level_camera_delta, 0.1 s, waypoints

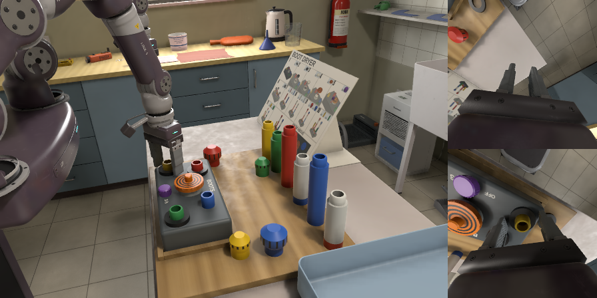R -177 443 779, 0 100 0, -77 0 64, 67. L -263 286 1060, 0 100 0, -79 0 61, 30. Base. Camera 538, -3 46 89, 100 7 0

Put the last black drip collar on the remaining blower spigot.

R502469514500499500500 L500500500500500501500 B500500500
